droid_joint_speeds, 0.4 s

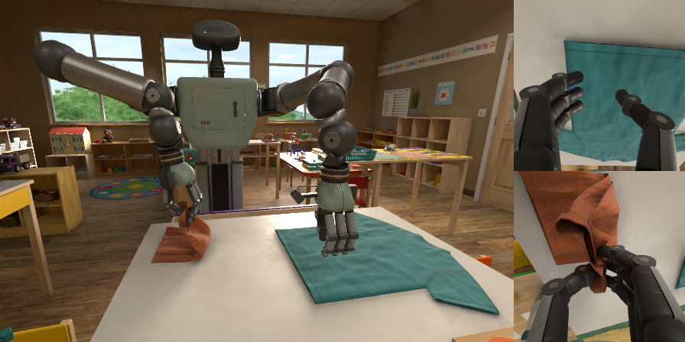R joints 110 35 -116 117 -60 8 86, 469 -110 894, 2 17 -99, 9 98 17, 2, tips 0 -6 142, 23 3 143, 0 14 147, -23 4 144. L joints 103 21 -121 65 -71 22 134, 654 217 881, -1 0 -100, -100 0 1, 43, tips 0 31 145, 23 -30 146, 0 -29 147, -23 -29 147. Torso joints 691. Base. Camera 1131 -38 1167, -96 18 -23, 18 98 0

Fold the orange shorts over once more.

[-0.05, 0.34, -0.07, 0.09, 0.09, -0.07, -0.25, 1.00, 0.000, 0.000, 0.000, 0.000, 0.000, 0.000, 0.000, 0.000, 0.000, 0.000, 0.000, 0.000, 0.00, 0.00, 0.00, 0.00, 0.00, 0.00, 0.00, 0.66, 0.000, 0.000, 0.000, 0.000, 0.000, 0.000, 0.000, 0.000, 0.000, 0.000, 0.000, 0.000, 0.000, 0.000, 0.000, 0.000]
